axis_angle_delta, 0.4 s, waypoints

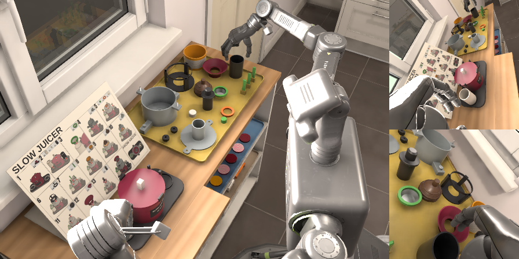R 264 -717 904, 0 0 -100, 97 25 0, 72, tips 15 4 125, 24 91 126, 6 90 125, -10 40 66, -21 39 60. L 460 259 1154, 0 0 -100, -20 98 0, 30, tips 15 -25 124, 24 -69 125, 6 -69 125, -10 -40 66, -21 -39 60. Base. Camera 261 667 1957, 8 -67 -74, -99 -13 0

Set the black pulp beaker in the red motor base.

right position: 0.0 0.0 -2.3; rotation: 0.13 -0.97 0.19 0.1; gripper: 7.3; thumb: 0.0 -0.1 0.0; index: 0.0 0.1 0.0; middle: 0.0 0.1 0.0; little: 0.0 0.0 0.0
left position: 0.0 0.0 0.0; gripper: 3.0; thumb: 0.0 0.0 0.0; index: 0.0 0.0 0.0; middle: 0.1 0.0 0.0; ring: 0.0 0.0 0.1; little: 0.0 0.0 0.0
base: 0.0 0.0 0.0
